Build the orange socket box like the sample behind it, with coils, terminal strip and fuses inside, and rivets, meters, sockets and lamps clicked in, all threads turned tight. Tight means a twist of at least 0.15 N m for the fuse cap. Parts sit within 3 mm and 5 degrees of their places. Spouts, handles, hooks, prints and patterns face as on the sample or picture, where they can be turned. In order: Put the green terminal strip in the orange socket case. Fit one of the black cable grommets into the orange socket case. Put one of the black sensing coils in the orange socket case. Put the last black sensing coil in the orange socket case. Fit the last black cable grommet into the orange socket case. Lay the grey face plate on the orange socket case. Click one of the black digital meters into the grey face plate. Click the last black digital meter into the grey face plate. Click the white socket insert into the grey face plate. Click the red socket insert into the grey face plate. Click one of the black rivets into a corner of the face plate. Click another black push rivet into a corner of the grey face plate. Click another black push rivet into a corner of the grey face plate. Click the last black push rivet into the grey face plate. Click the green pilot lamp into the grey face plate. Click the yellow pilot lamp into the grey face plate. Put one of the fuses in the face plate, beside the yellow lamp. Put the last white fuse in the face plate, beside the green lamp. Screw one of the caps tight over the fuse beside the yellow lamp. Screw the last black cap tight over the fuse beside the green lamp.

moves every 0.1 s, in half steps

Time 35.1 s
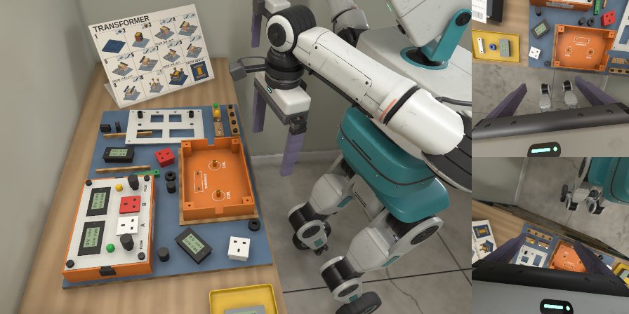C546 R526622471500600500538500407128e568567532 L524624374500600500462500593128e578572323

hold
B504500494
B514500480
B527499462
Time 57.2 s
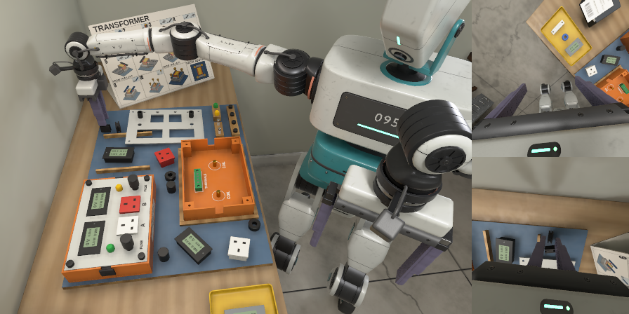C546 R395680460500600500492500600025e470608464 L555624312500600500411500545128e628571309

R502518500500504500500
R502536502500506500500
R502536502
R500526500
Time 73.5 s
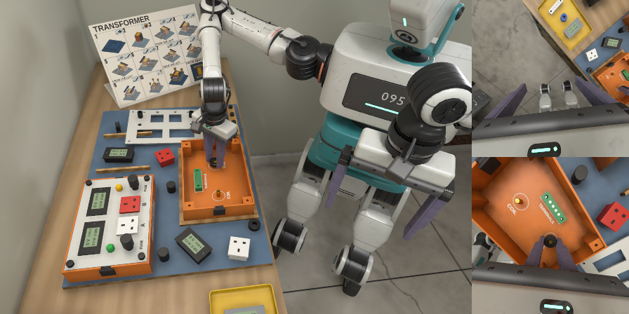C546 R491687422500600499420500560031e488601495 L565624332500600500411500545128e638572329

R500512500
hold
hold
R500502500500500500511
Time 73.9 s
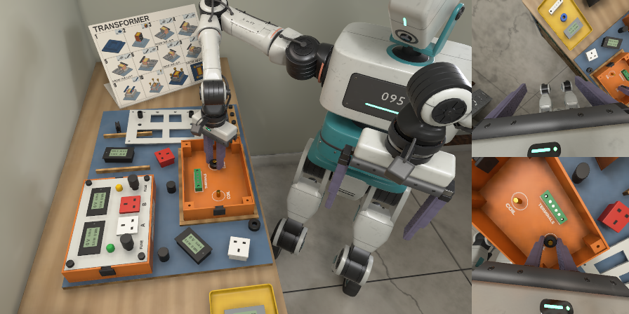C546 R491689422500600500420500560031e488601495 L565624332500600500411500545128e638572329

hold
hold
hold
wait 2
R500478500
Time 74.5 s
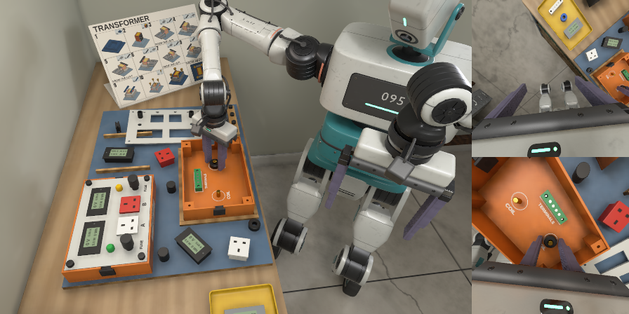C546 R491689422500600500420500560042e488601495 L565624332500600500411500545128e638572329

R502456494500498500512
R516448471500488500500
R530450444502476500500
R540460425502470500500
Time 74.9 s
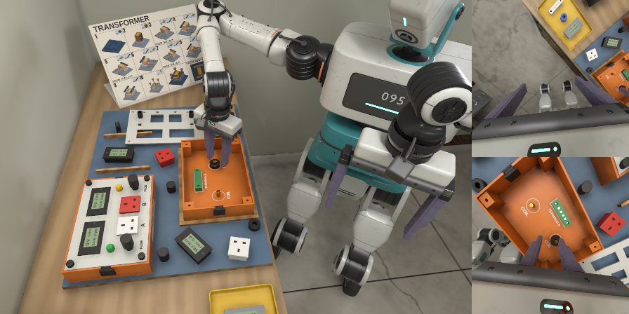C546 R494678416500600500414500552042e484604490 L565624332500600500411500545128e638572329

R544474417500466500500
R544482415500464500500
R546486415500464498500e463536385
R546490415500466498500
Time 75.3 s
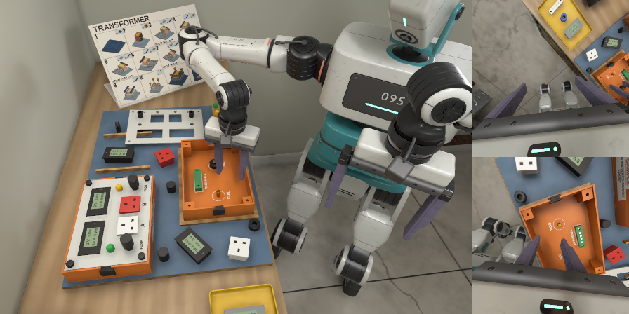C546 R505674397500600500404500527054e474614465 L565624332500600500411500545128e638572329

R544492415500466500500
R546492415498464500500
R546496417498466500500
R542510423500468500500
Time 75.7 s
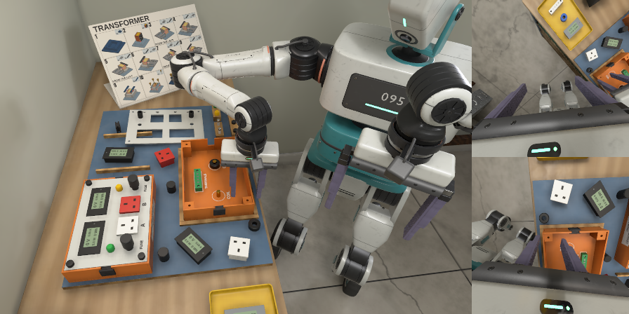C546 R515672379500600500400500500054e473619439 L565624332500600500411500545128e638572329

R535528432498472500500
R523540458498482500500
R511540481498492500500
R504524494
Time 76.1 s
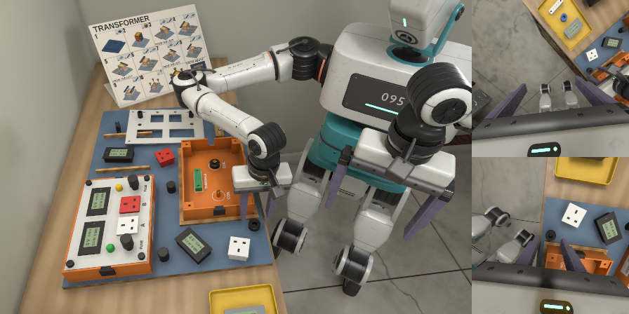C546 R520679368500600501401500486054e476623428 L565624332500600500411500545128e638572329

R502508498
hold
hold
R496524502
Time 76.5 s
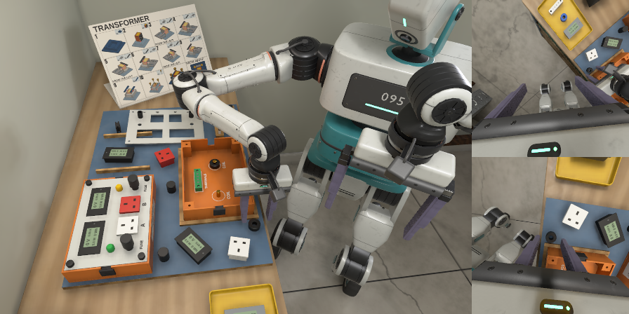C546 R521681368500600500401500486054e476624428 L565624332500600500411500545128e638572329

R496548502
R498546500
R498532500
R500516500500498500500
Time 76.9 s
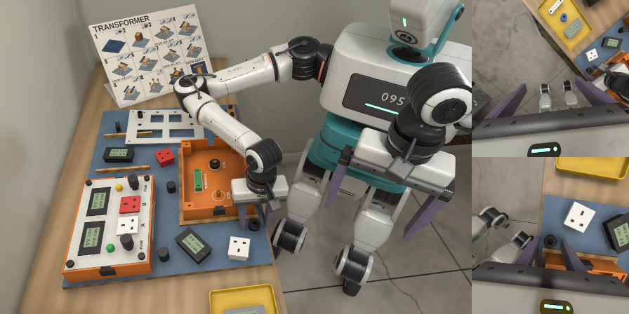C546 R520690368500600500401500486054e476627429 L565624332500600500411500545128e638572329

hold
hold
R500500500500500500465
hold
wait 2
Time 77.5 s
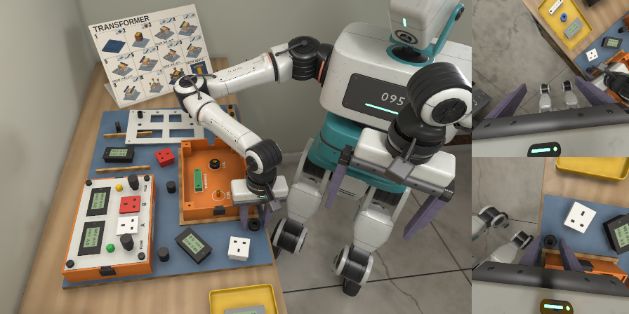C546 R520690368500600500401500485035e476627429 L565624332500600500411500545128e638572329

hold
hold
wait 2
R500472500
R498442500
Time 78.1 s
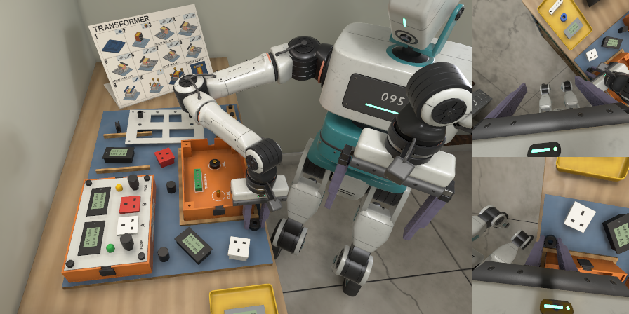C546 R520688368500600500401500485031e476627429 L565624332500600500411500545128e638572329

R491422509
R480420523
R459444541
R439476560
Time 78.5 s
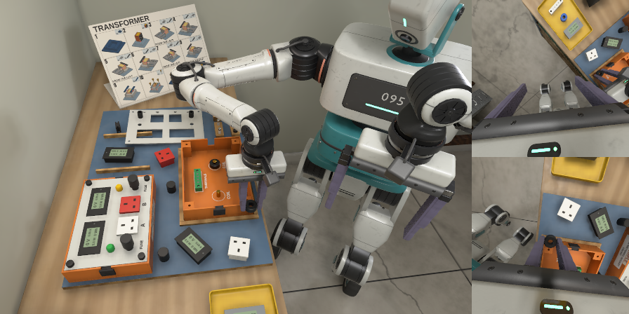C546 R515672373500600500401500485031e474620435 L565624332500600500411500545128e638572329

R431496567
R433506567
R439520562
R448534552
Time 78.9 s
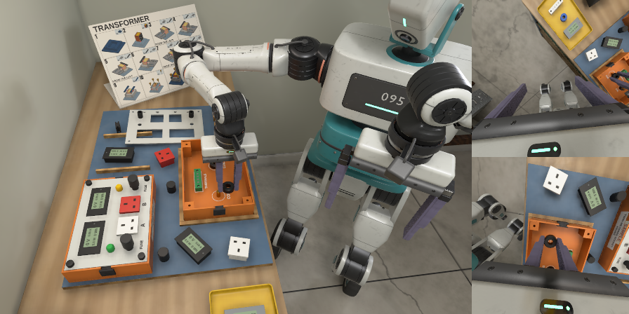C546 R500673388500600500401500485031e473616457 L565624332500600500411500545128e638572329

R465540535
R483540517
R494528506
R498514500
